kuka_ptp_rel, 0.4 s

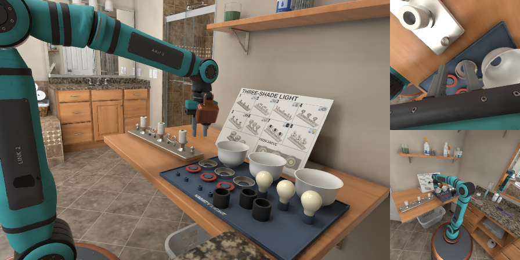R joints -20 -7 112 0 75 112, 545 176 917, 0 0 -100, 100 -3 0, 29. Base. Camera 299 -630 1156, 26 93 -26, 96 -26 5

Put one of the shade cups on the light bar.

PTP_REL {A1 9.93, A2 1.38, A3 -0.71, A4 0.02, A5 -0.42, A6 4.68}
GRIP(69.4)
